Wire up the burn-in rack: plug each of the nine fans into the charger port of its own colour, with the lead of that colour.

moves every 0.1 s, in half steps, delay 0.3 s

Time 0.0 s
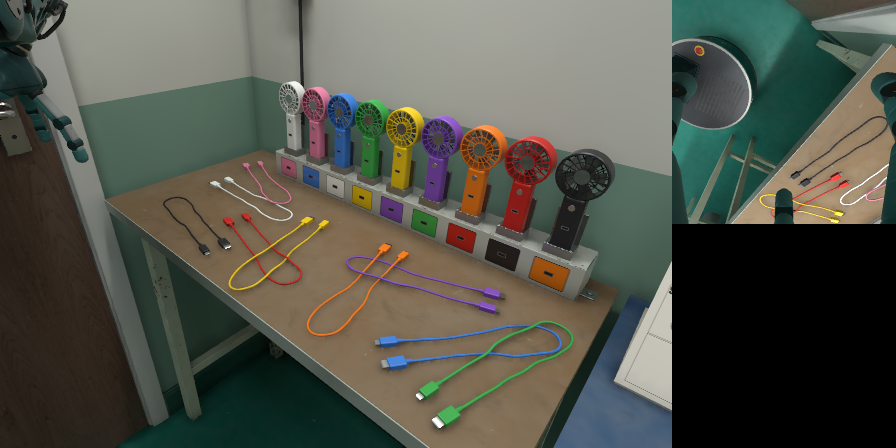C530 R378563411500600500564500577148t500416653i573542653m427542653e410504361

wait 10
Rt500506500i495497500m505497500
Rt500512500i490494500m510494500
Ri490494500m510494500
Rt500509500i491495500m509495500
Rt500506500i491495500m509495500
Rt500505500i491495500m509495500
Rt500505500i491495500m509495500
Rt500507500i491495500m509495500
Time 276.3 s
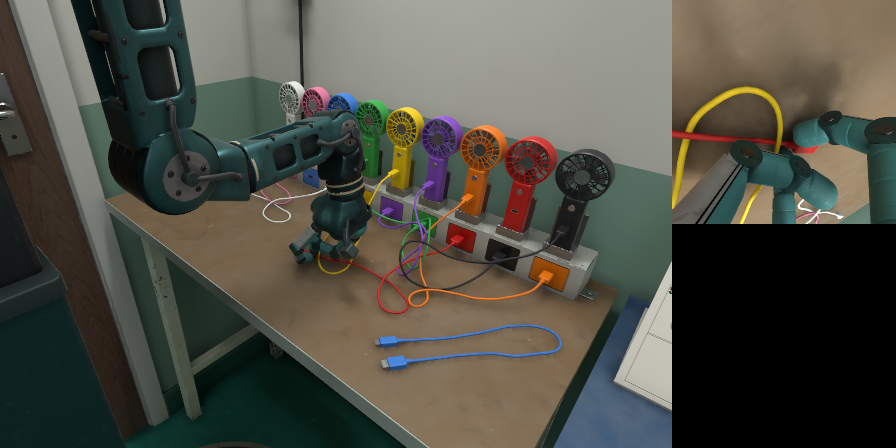C530 R492610402460590515416457532025t500529606i515509637m485508637e456544351

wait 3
R500500500
Rt500501501
Rt500501502
hold
hold
Rt500500499i492495502m508495502
Rt500499498i487492490
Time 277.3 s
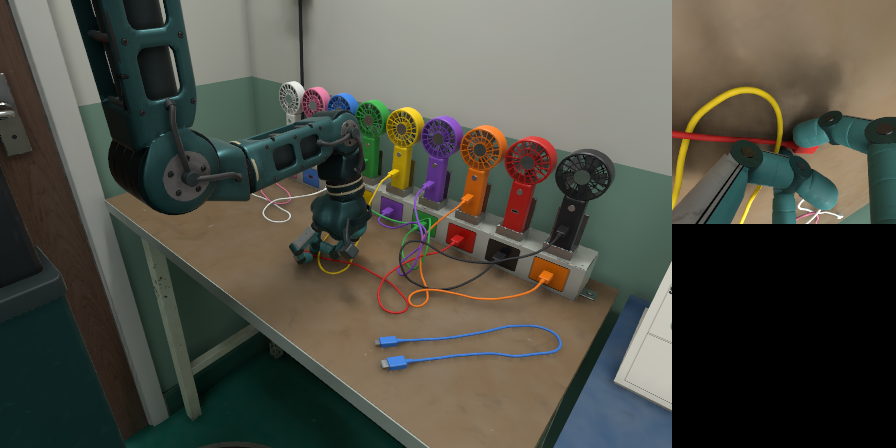C530 R492610402460590515416457532026t500529606i515509637m485508637e456544351

Ri486492488m508495501
Rm513493492
Ri493496493m514492488
Rt500500501
Rm512493489
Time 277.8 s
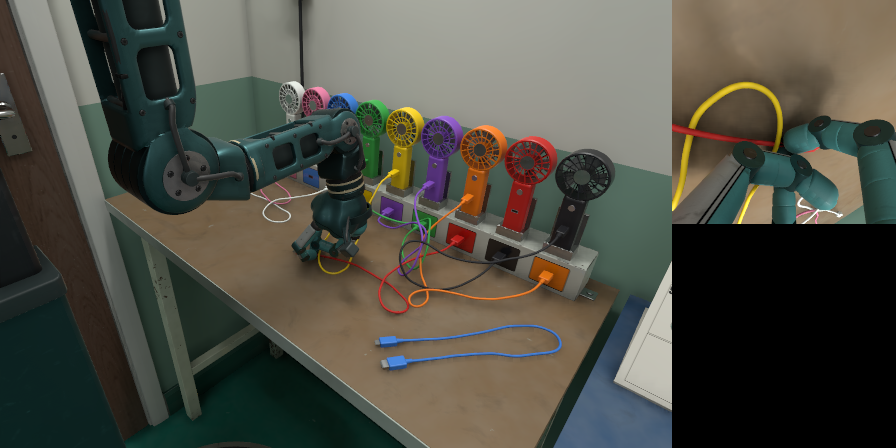C530 R492609403460590515415457532015t500529605i506504632m490506639e456544351

Rt500500503
hold
Rt500500502
Rt500499500
hold
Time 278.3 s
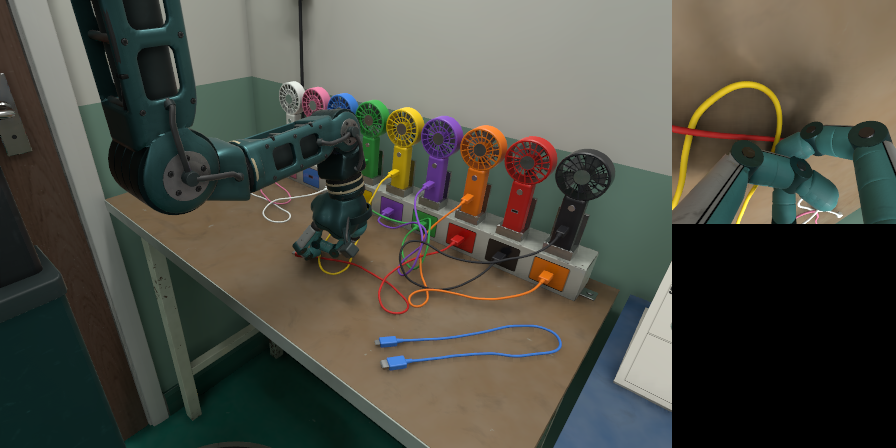C530 R492610403460590515415457532011t500529605i502501627m492505637e456544351

Rt500489514i505503510m501499500
R500496497t500462532i509505510m496502500
R503488497t500458531i513507509m492504499
R507476499
R513464496m496502499
R520458492t500487504
R523456492t500494501
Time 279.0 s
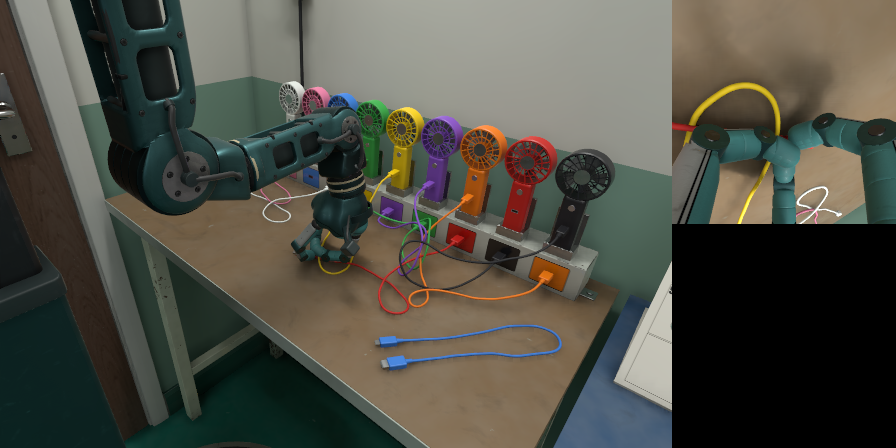C530 R493608402460590515416457532005t500497631i513507637m487508637e456544351

R521458493t500497501
R519466493
R511478495
R506486497
R503494500
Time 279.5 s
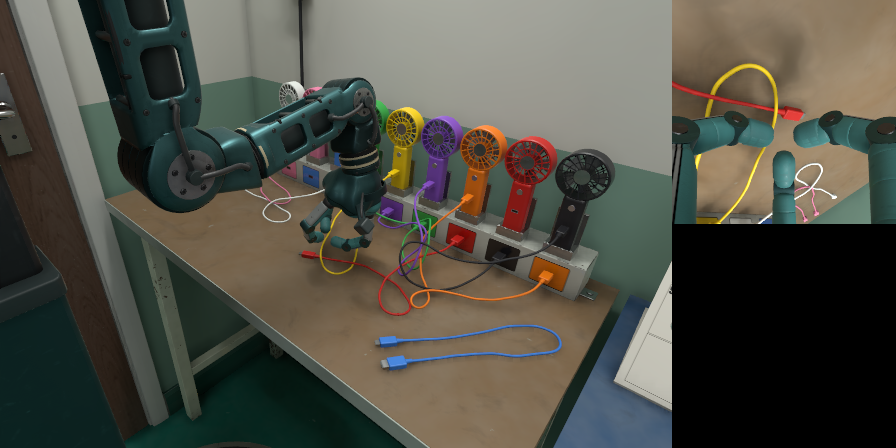C530 R498597400460590515416457532019t500482637i515509636m485509636e457544353

hold
hold
Rt500503506
Rt500509508
Rt500516499
Rt500523485
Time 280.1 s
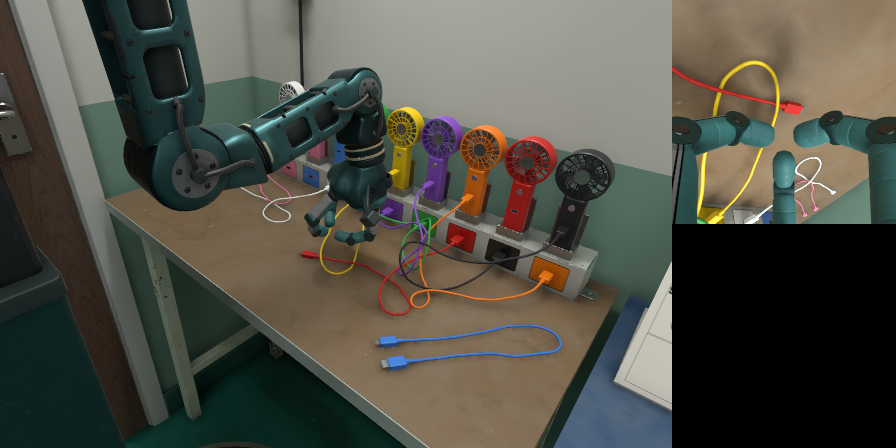C530 R499595400460590515416457532018t500483637i515509636m485509636e458544354

Rt500524483
Rt500521481
Rt500518482
Rt500516481
hold
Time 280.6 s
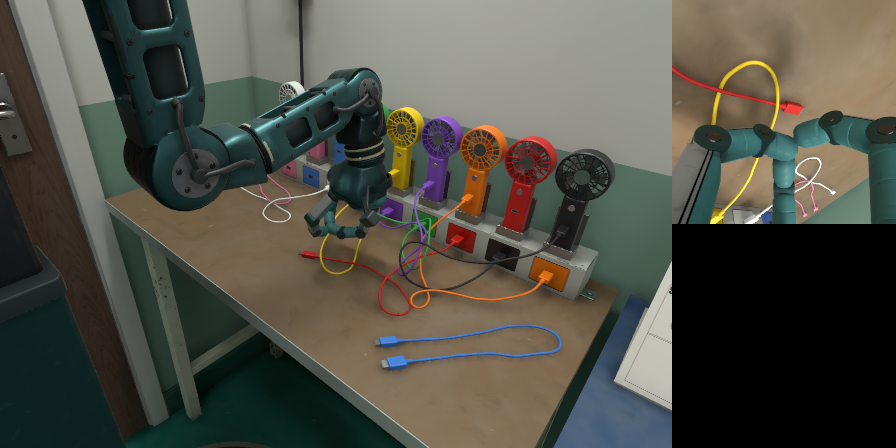C530 R499595400460590515416457532011t500506630i515509636m485509636e458544354

hold
R496506501500498500500t500502497
R489514503
R481524507500496500500
R480530508500496500500
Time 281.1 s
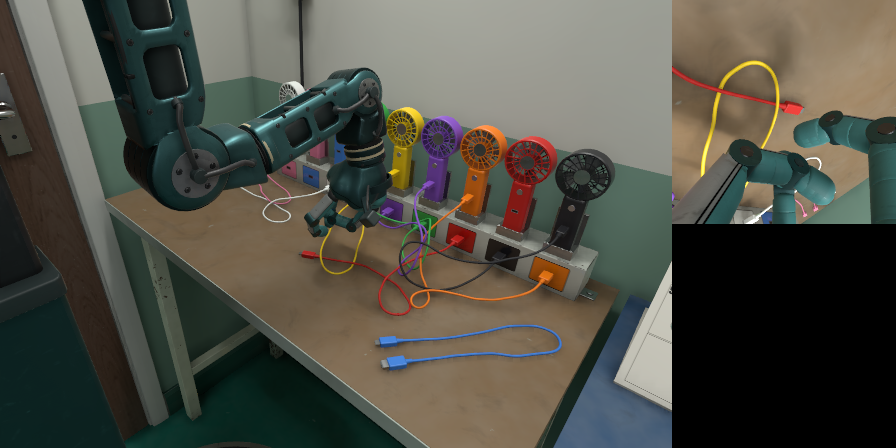C530 R499595400460590515416457532026t500529608i515509636m485509636e458544354

R479538509500496500500
R477542508500496500500t500500498
R481538507
R489528503
R496520501
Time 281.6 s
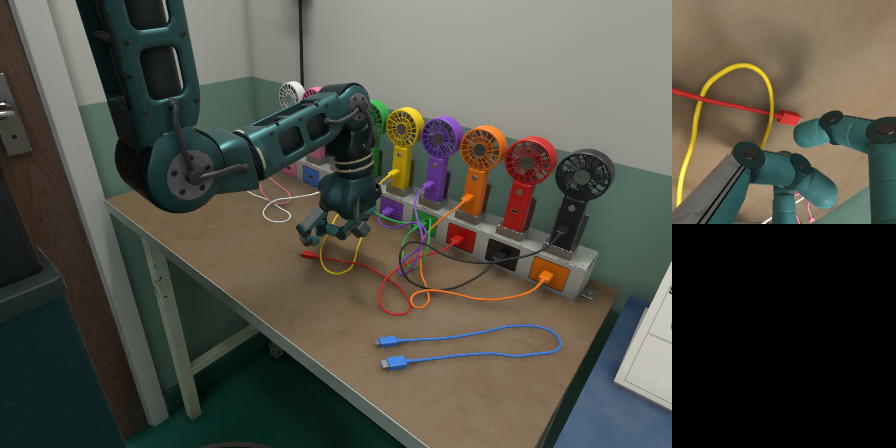C530 R495601402459590513415457529026t500529606i515509636m485509636e457544352

R499516501
R501512501t500500501
R503508500t500500502
R509506497
R511504495
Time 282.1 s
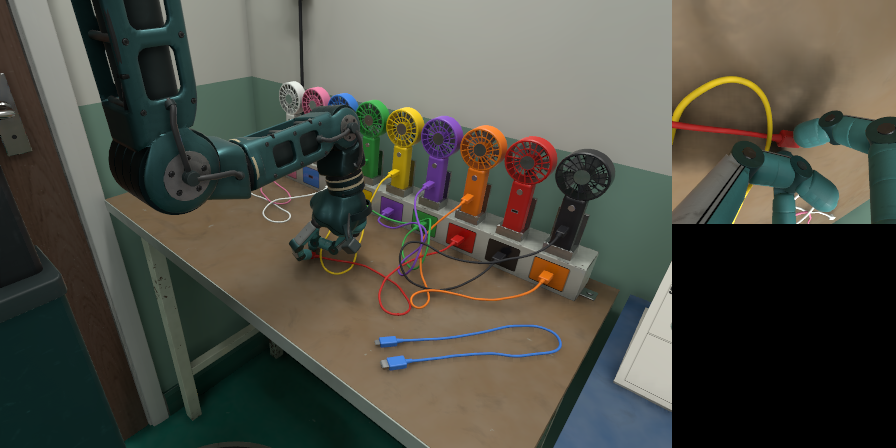C530 R492609402459590513414457528026t500529604i515509636m485509636e456544351

R514500495
R517500495t500500498
R519500493
R519500493
R517500495
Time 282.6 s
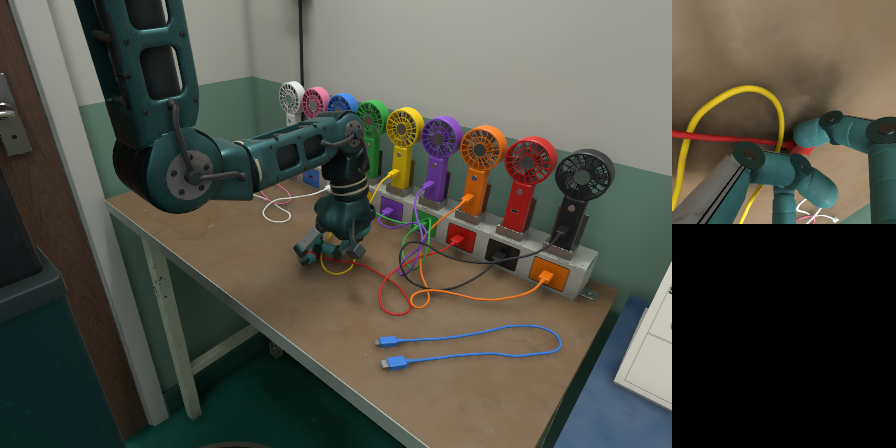C530 R494610402459590513414457528026t500529606i515509636m485509636e456544352

R516500496
R510500496t500500501
R504500499t500500502
R494500503
R487500504
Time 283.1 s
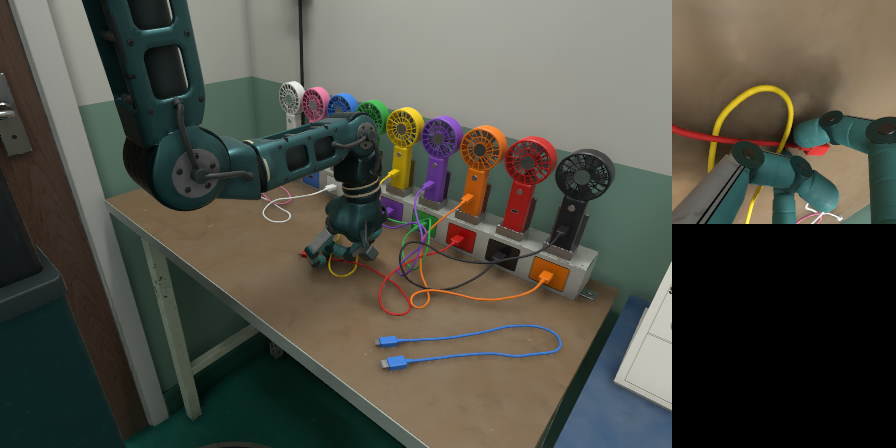C530 R498610400459590513414457528026t500529604i515509636m485509636e458544354

R484500504
R484500504t500500498
R487500504
R490500504
R493500504
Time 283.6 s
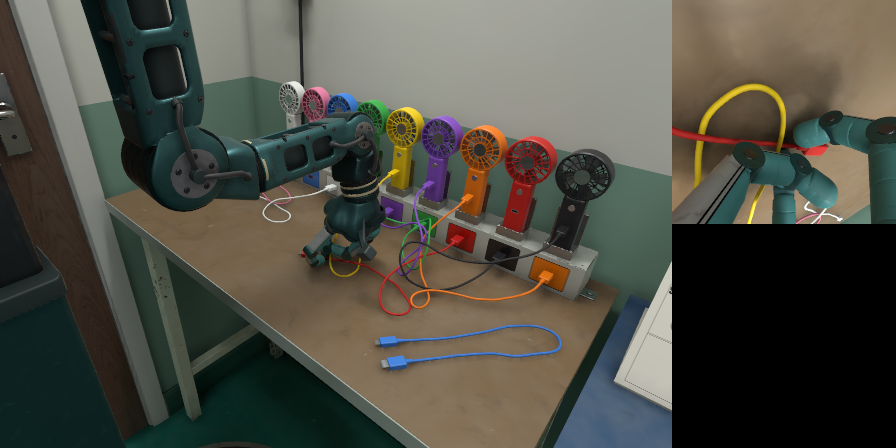C530 R497610401459590513414457528026t500529606i515509636m485509636e458544353

R494500503
Rt500500501
Rt500500502
hold
hold
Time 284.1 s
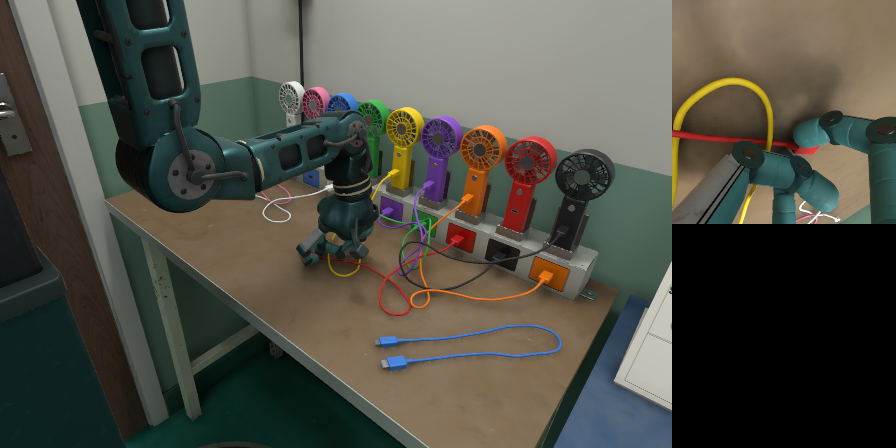C530 R495610402459590513414457528026t500529604i515509636m485509636e457544353

Ri492495502m508495502
Rt500500498i487493490m513492490
Ri486492489m508495502
Rm512493495
Ri487492489m514492489
Rm515492487
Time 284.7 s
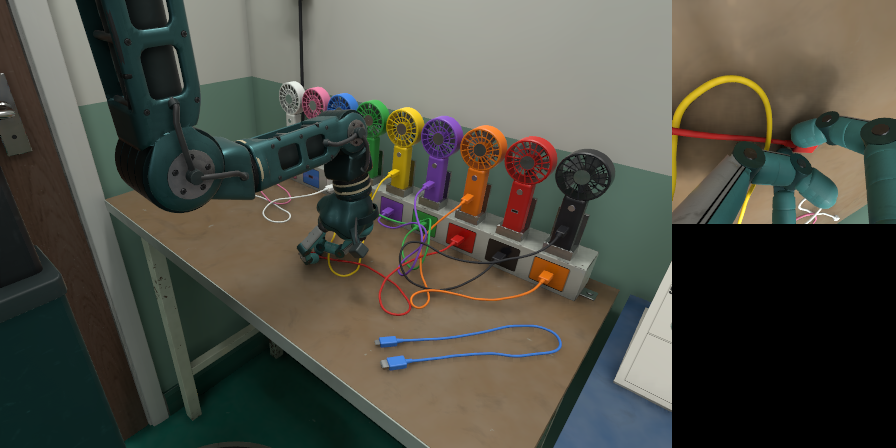C530 R495610402459590513414457528024t500529605i513508638m486508638e457544353

Rt500500501
Rt500500502
hold
hold
hold
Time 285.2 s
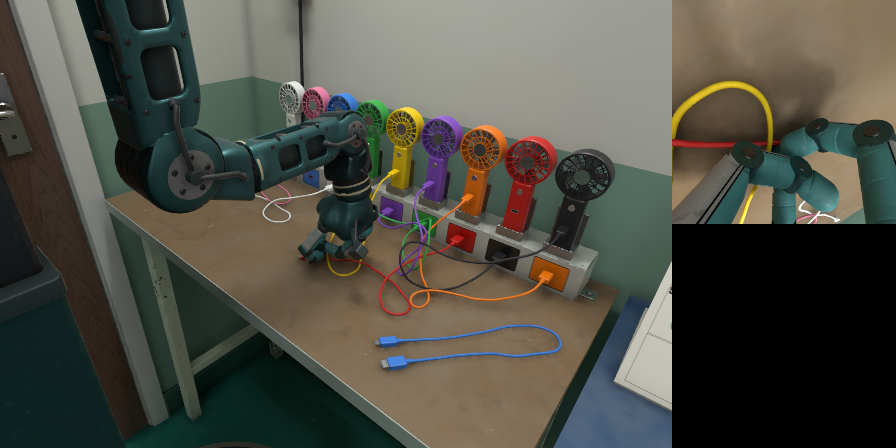C530 R495610402459590513414457528014t500529604i506503630m492505634e457544352

Rt500500499
Rt500489511i502501505m498501504
R500494500t500463528i507504505m494504504
R501486499t500459528i508504505m493504504
R507476496
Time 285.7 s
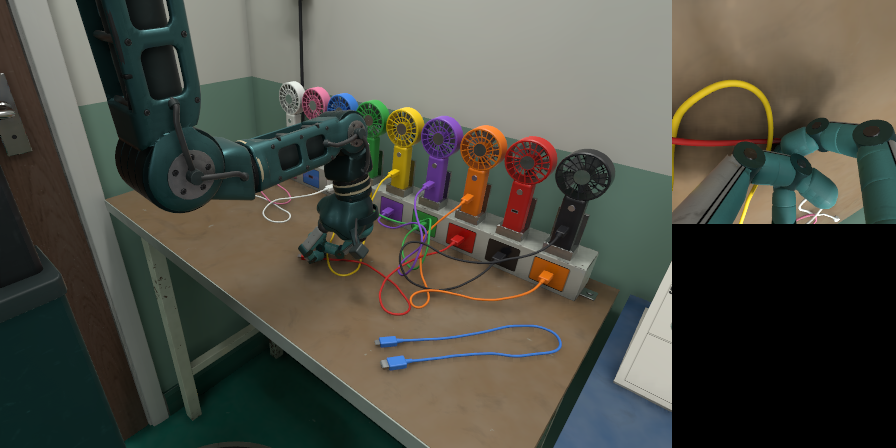C530 R495610402459590513414457528011t500528608i506504631m493504632e457544353

R514464495t500480510
R521458493t500487505
R524456494t500496502
R523460495
R518466496t500502499
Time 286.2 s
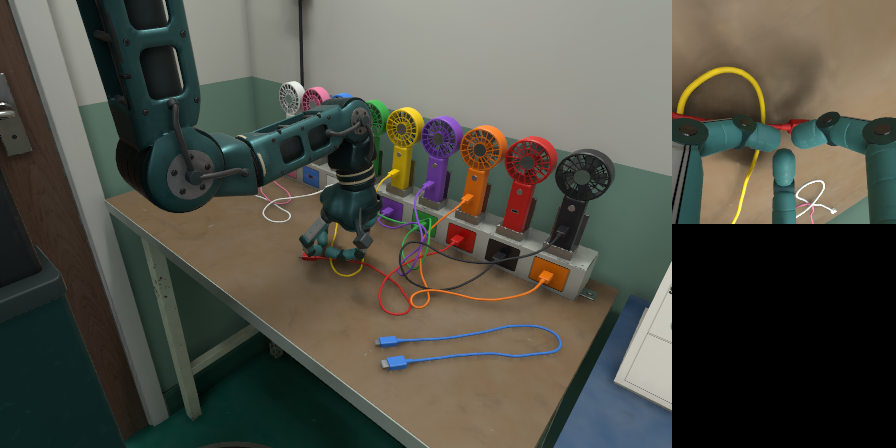C530 R496604401459590513414457528013t500486636i514508636m487508636e457544353

R513476496t500502499
R509486497
hold
R500498500
hold
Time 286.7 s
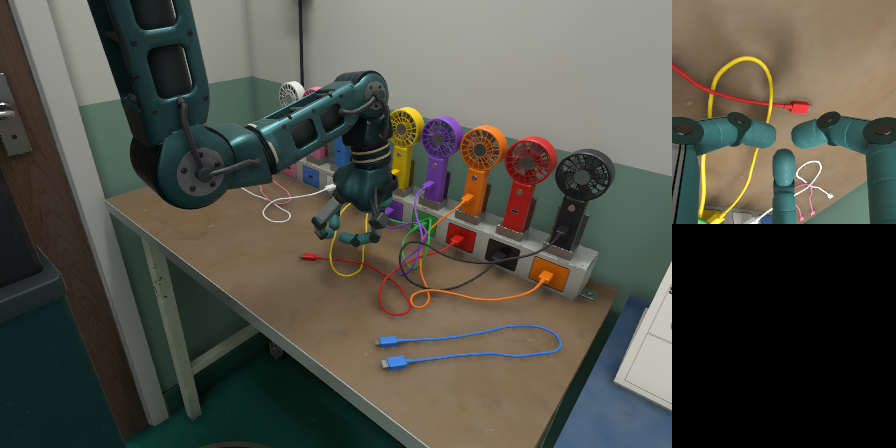C530 R501595399459590513414457528015t500484637i514508636m487508636e459544355

hold
Rt500503507
Rt500510506
Rt500517497
Rt500523484
Rt500523482
Rt500520480
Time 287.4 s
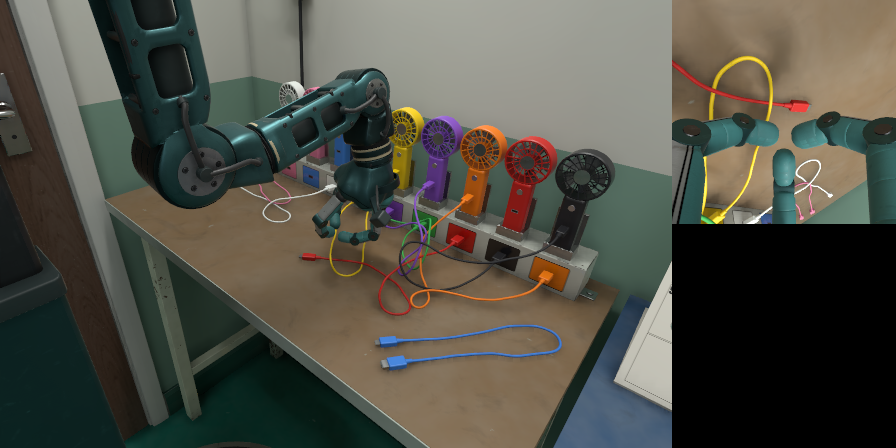C530 R501595399459590513414457528011t500490642i514508636m487508636e460544355

Rt500517482
Rt500515483
hold
Rt500505494
hold
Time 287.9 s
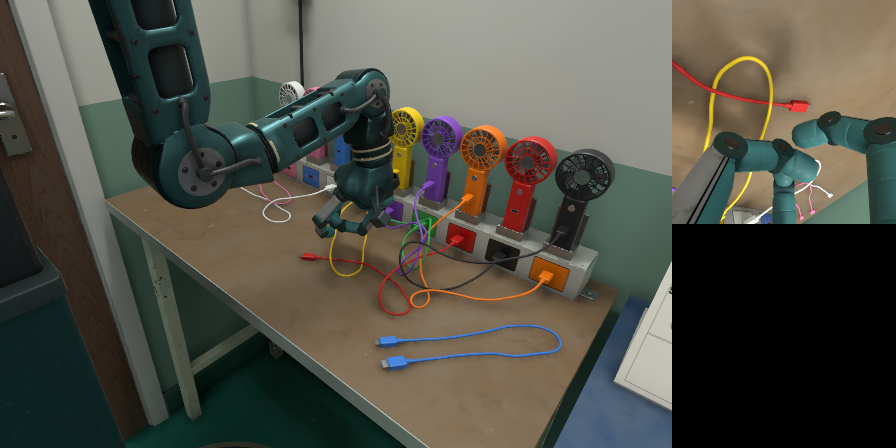C530 R501595399459590513414457528018t500520618i514508636m486508636e460544355

hold
R497506503500494500500
R493514504500490500500
R489524505501486501500t500500498
R486530505501482501500
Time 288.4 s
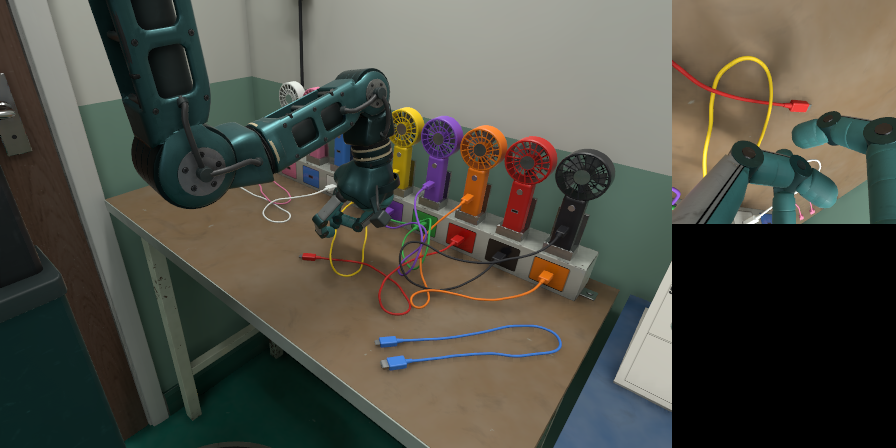C530 R501595399459590513414457528024t500529607i514508636m486508636e460544355

R483538505500480500500
R483542505500482500500
R487536504500488500500
R491528503500492500500t500500501
R496524501
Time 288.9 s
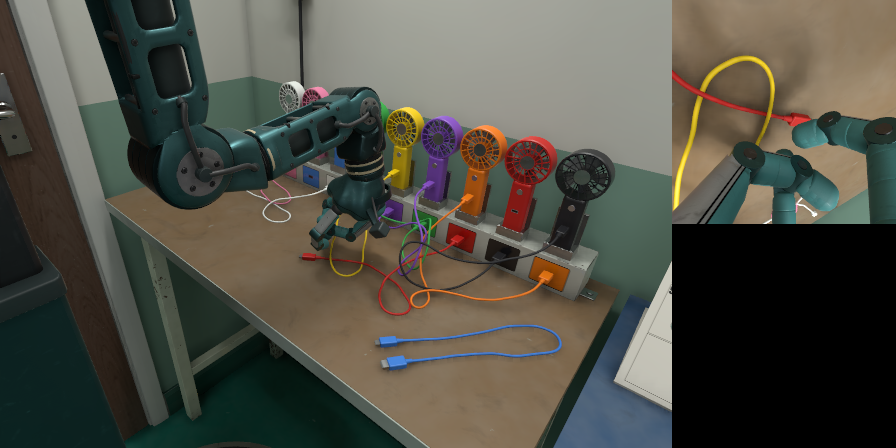C530 R498603401457590507411456515024t500530605i514508636m486508636e459544354

R497522500t500500502
R497514500t500500501
R494506500
R493502501t500500498
R493500501
